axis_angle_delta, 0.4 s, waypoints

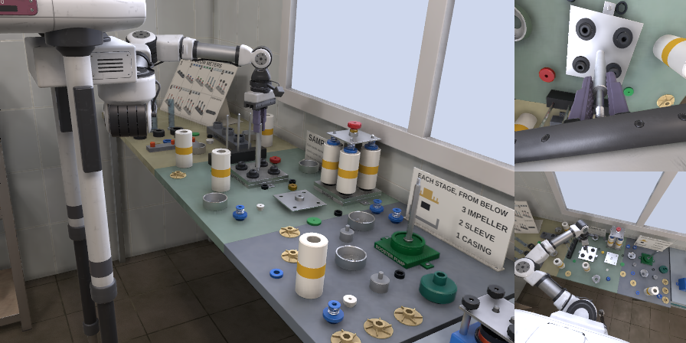R 694 146 172, 0 -1 -100, -91 -42 0, 18. Base. Camera -38 -1109 588, 47 80 -36, 87 -49 4

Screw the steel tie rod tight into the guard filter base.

position: 0.0 0.0 -1.0; gripper: 1.2
base: 0.0 0.0 0.0
